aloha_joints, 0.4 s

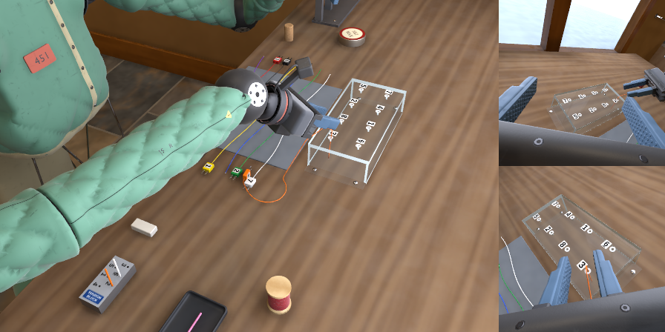R joints 96 45 -94 118 65 -37 -145, 770 11 115, 49 66 -56, 80 -60 0, 30. L joints 32 50 -5 123 -100 56 2, 745 304 219, 69 -69 -22, -68 -72 12, 110. Torso joints 462. Camera 972 -716 709, -33 65 -69, 91 40 -5
[0.557, 0.876, -0.091, 2.143, -1.746, 0.978, 0.036, 1.00, 1.677, 0.777, -1.646, 2.059, 1.142, -0.643, -2.539, 0.27, 0.462]

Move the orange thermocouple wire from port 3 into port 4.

[0.557, 0.876, -0.091, 2.144, -1.746, 0.978, 0.036, 1.00, 1.633, 0.754, -1.653, 2.040, 1.077, -0.628, -2.514, 0.27, 0.462]
